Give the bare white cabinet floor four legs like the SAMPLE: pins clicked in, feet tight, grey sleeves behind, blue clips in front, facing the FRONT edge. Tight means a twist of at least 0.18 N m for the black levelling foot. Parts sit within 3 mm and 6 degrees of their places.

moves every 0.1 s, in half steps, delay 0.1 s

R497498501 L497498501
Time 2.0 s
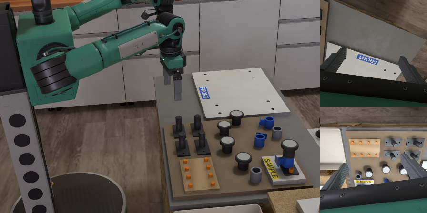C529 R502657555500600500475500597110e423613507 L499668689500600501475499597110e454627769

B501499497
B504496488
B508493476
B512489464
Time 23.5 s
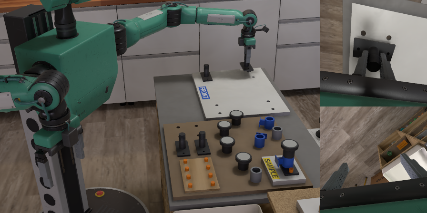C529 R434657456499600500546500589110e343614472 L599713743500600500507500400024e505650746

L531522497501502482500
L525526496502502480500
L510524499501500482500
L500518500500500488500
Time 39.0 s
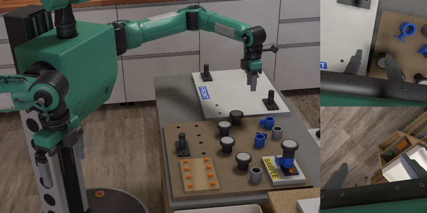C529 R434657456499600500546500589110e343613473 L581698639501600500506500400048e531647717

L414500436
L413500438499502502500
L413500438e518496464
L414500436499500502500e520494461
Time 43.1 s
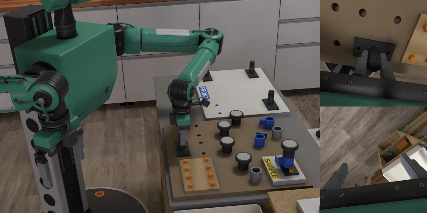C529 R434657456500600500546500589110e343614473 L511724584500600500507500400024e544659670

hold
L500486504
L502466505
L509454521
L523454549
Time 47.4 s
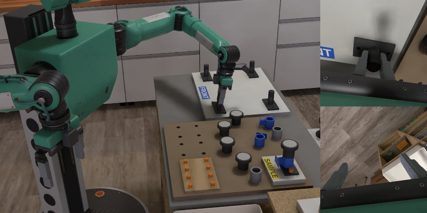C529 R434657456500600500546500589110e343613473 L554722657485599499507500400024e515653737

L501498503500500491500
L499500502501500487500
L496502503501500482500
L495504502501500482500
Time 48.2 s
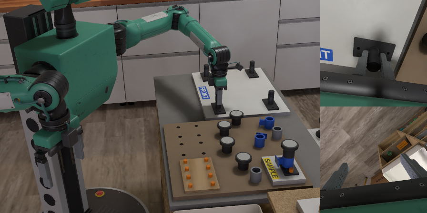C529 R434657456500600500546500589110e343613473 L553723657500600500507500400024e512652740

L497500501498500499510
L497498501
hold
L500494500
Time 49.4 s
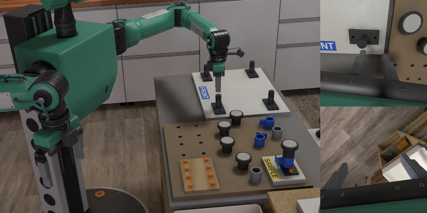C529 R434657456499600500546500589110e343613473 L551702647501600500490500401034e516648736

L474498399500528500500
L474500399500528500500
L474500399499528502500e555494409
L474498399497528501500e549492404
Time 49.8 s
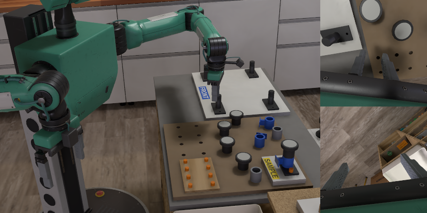C529 R434657456499600500546500589110e343613473 L545702625500600501468501405034e529648719

L472498398498528499500e545498403
L472502398498528499500e539500396
L474504399498528499500
L475508401500528500500
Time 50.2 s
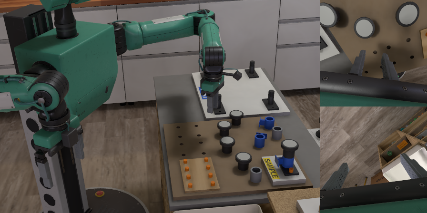C529 R434657456499600500546500589110e343613473 L540702602500600500449500414034e539646698

L475512401500528500500
L475518401497528501500
L474524403497528501500
L475532408498526499500e503512401
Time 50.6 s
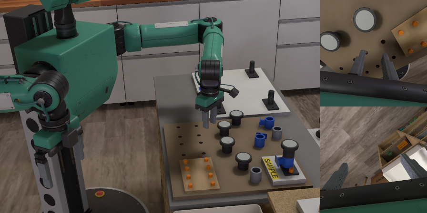C529 R434657456499600500546500589110e343613473 L535706580500600500432500427034e544648675

L478540419498524499500
L484544434498522499500
L488544459498518499500
L493538480498514499500
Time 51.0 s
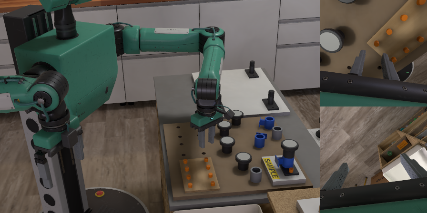C529 R434657456500600500546500589110e343613473 L531715563500600501420500440034e544652656

L497520494
L500506500
hold
hold
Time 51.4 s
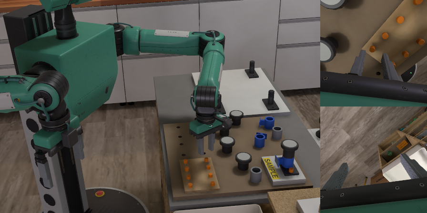C529 R434657456500600500546500589110e343613473 L530719561500600500417500444034e543655653

hold
hold
L500496504
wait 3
L500514504
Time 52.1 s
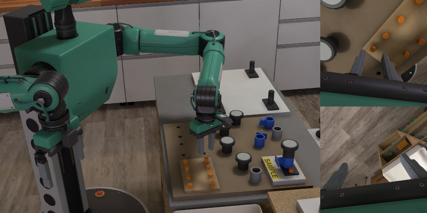C529 R434657456500600500546500589110e343613473 L530719561500600500417500444034e543655653

L500528504
L500536504
L500534504
L500528504
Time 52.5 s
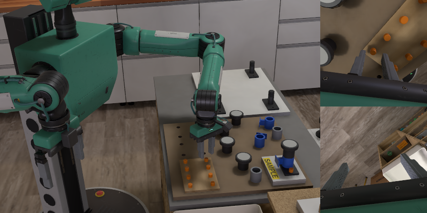C529 R434657456500600500546500589110e343613473 L530724561500600500417500444034e543658653

L499518502
L499508502
hold
hold
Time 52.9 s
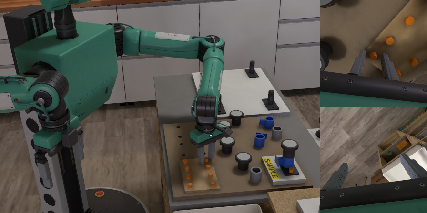C529 R434657456500600500546500589110e343613473 L530729562500600500417500444034e543660653

hold
L499498502500500500466
hold
hold
hold
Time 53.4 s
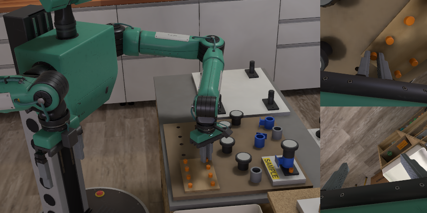C529 R434657456500600500546500589110e343613473 L530729562500600500417500444013e543660653

L499486502
L499464502
L502442513
L503428531
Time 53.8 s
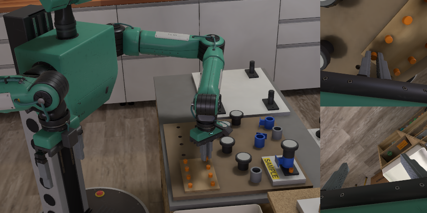C529 R434657456500600500546500589110e343613473 L530726562500600500417500444013e543658653

L503426557
L505432578
L509444592
L509454599e496476594
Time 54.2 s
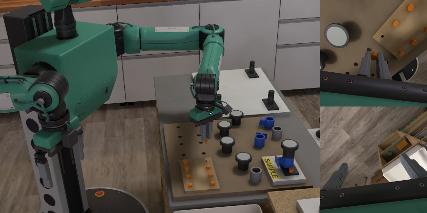C529 R434657456500600500546500589110e343613473 L531710572501600500417500444013e544651665

L509462603e489478597
L508470605e484482603
L509474608
L509476608
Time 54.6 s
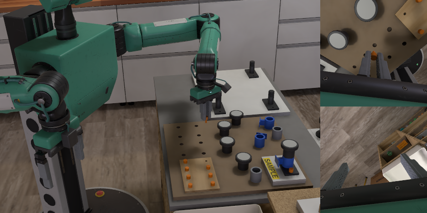C529 R434657456500600500546500589110e343614473 L533702594501600500417500444013e542646687

L509482608
L509482608
L510484609
L509488608
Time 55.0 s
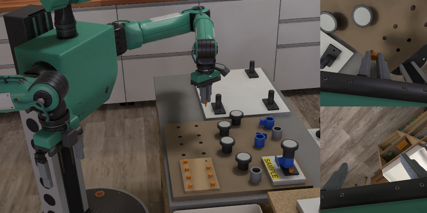C529 R434657456500600500546500589110e343613473 L535698618500600500417500444013e534645711

L509490608
L509492608
L509494608
L509496608
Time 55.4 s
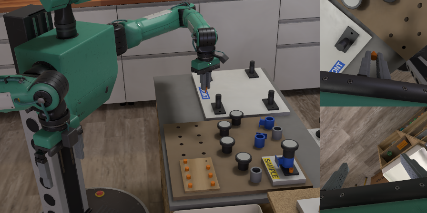C529 R434657456500600500546500589110e343613473 L537696641500600500417500444013e519647733

L509498608
L509498608
L509498608
L509498608
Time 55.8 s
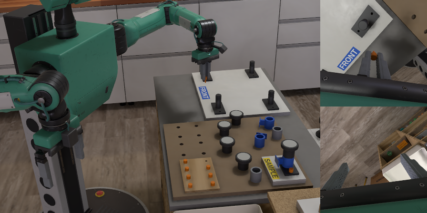C529 R434657456500600500546500589110e343613473 L539695665500600500417500444013e501648749

L509500608
Re503498499 L510500606501502498500e421512536
L511498607
L510498609
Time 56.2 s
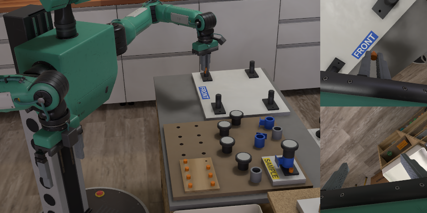C529 R434657456500600500546500589110e343613473 L541696688500600500417500444013e482650759

L508500610
L509498608e444508515
L509498608e450510511
L509498608e453508510
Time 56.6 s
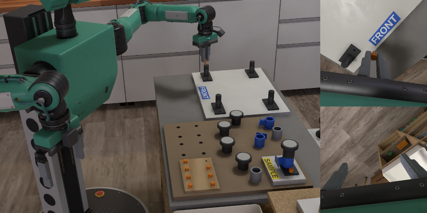C529 R434657456500600500546500589110e343613473 L544696712500600500417500445013e467652764

L509498608e465504506
L509498608e469500506
L507518598e473502503
L504550580
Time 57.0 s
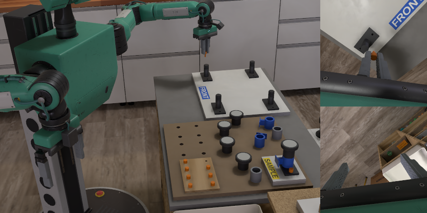C529 R434657456500600500546500589110e344613473 L546695735500600499417499445013e458652765

L504572555
L502584533
L500574516e503504499
L499556506
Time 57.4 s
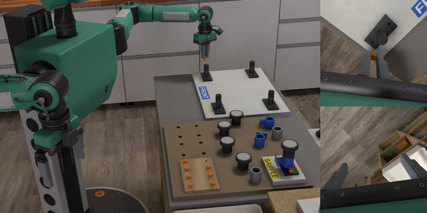C529 R434657456499600500546500589110e343613472 L547710748499600500417499445013e456652766

L497532501
L497512501
hold
hold
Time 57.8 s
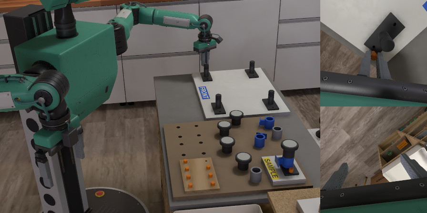C529 R434657456499600500546500589110e343613473 L547719749500600500417500445013e456653766

L498498499
hold
hold
L497498496
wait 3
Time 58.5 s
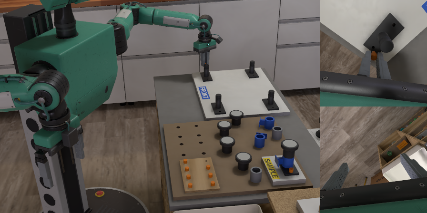C529 R434657456499600500546500589110e343613473 L547719749500600500417500445013e456653766

L500510500
L500520500
L498522499
L498522499
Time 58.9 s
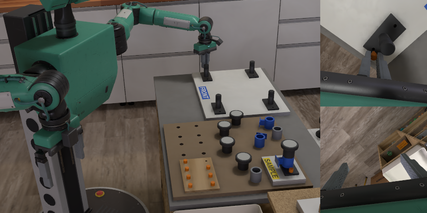C529 R434657456499600500546500589110e343613473 L547722749500600500417500445013e456653766

L497522501
L499520502
L497522501e503508499
L497524501
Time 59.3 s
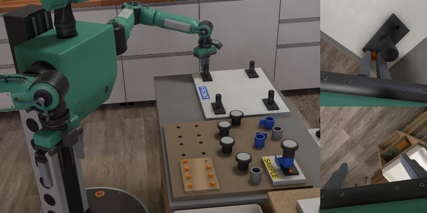C529 R434657456500600500546500589110e343613473 L547726749500600500417500445013e457652766

L498526499
L497526501
L497526501
L497518501
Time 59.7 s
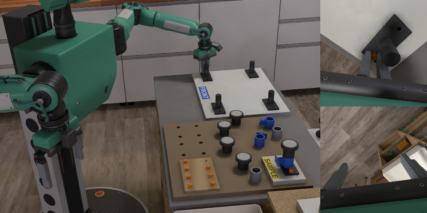C529 R434657456500600500546500589110e344613473 L547729749501600500417501445013e458653765

L497504501
L497496501
L497492501
hold
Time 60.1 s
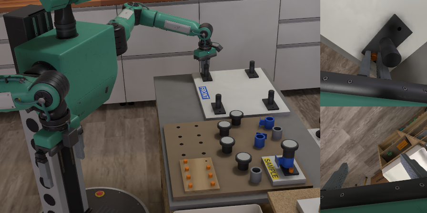C529 R434657456499600500546500589110e344613473 L547729749500600500417500445013e458653765

hold
hold
L497496501500500500521
L497498501
hold
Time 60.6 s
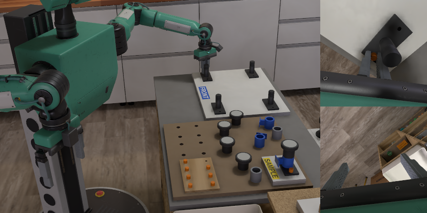C529 R434657456499600500546500589110e343613473 L547729749500600499417500445018e458653766

L498496499
L498474499
L498448499e490502501
L498422499e490504501
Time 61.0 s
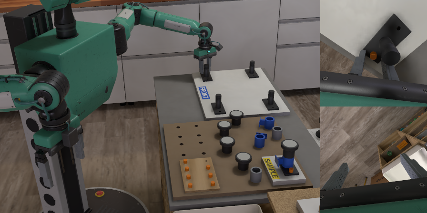C529 R434657456499600500546500589110e344613473 L547727749500600500417499445034e457652766

L497406496e490502501
L497396494e500500500
L499392490e507498499
L497390485e507498499
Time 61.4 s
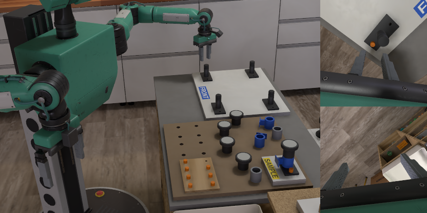C529 R434657456499600500546500589110e344613473 L547707748500600500417500445034e455653766

L495392476
L492402461e519476499
Re499500502 L488420443e520470497
L483452420e520482497
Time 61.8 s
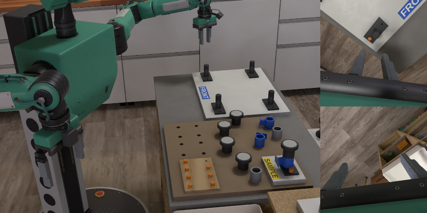C529 R434657456499600500546500589110e343613472 L546685743500600499417500445034e458651766

L478484399e525498496
L478498392
L478500392
L477500389
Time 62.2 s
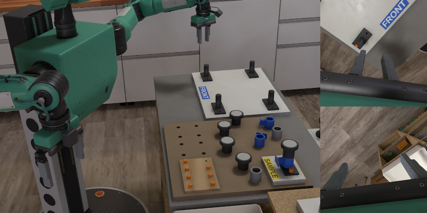C529 R434657456499600500546500589110e343613473 L542678723500600500417500445034e463648765

L477500389
L476500391
L476500391
L476500391
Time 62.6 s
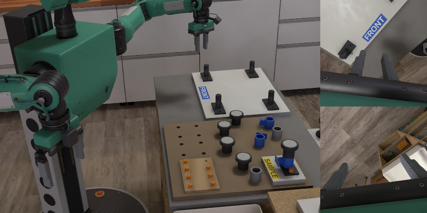C529 R434657456499600500546500589110e343613473 L538678698500600500417500445034e474647762

L478500392
L478498392
L478498392
L477500393
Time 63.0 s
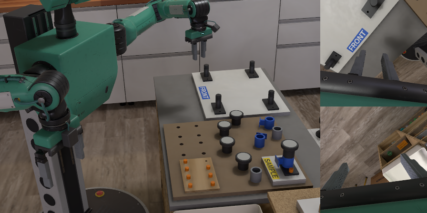C529 R434657456499600500546500589110e343613473 L533679674500600500417500445034e492647754

Re500500500 L477500393e593496431
L477500393e593490419
L477502393
L477506393499500502500
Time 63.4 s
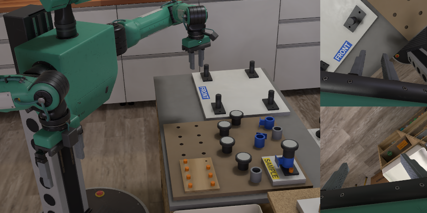C529 R434657456499600500546500589110e343613473 L529679651501600501417501445034e513647739

L479508394
L479510394
L477512393e563496391
L479516394
